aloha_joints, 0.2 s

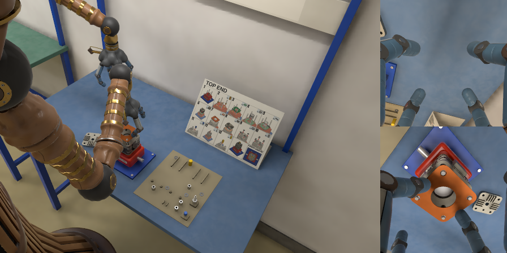R joints 9 14 -58 101 13 -109 -58, 479 85 189, 0 0 -100, -33 94 0, 63, tips 0 -41 177, 127 0 172, 0 42 177, -116 0 177. L joints 62 81 -122 100 73 -60 -49, 599 397 215, 0 0 -100, 6 100 0, 103, tips 0 61 179, 61 0 179, 0 -61 179, -61 0 179. Torso joints 692. Base. Camera 73 -745 1108, 49 52 -69, 78 -62 9
[1.089, 1.416, -2.137, 1.743, 1.281, -1.050, -0.851, 0.53, 0.000, 0.061, 0.179, 0.061, 0.000, 0.179, 0.000, -0.061, 0.179, -0.061, 0.000, 0.179, 0.161, 0.250, -1.005, 1.771, 0.219, -1.898, -1.010, 0.32, 0.000, -0.041, 0.177, 0.127, 0.000, 0.172, 0.000, 0.042, 0.177, -0.116, 0.000, 0.177, 0.692, 0.000, 0.000, 0.000]

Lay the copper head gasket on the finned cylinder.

[1.089, 1.415, -2.137, 1.743, 1.282, -1.050, -0.852, 0.53, 0.000, 0.061, 0.179, 0.061, 0.000, 0.179, 0.000, -0.061, 0.179, -0.061, 0.000, 0.179, 0.163, 0.244, -1.007, 1.761, 0.212, -1.883, -1.013, 0.25, 0.000, -0.032, 0.174, 0.129, 0.000, 0.171, 0.000, 0.028, 0.172, -0.116, 0.000, 0.177, 0.692, 0.000, 0.000, 0.000]
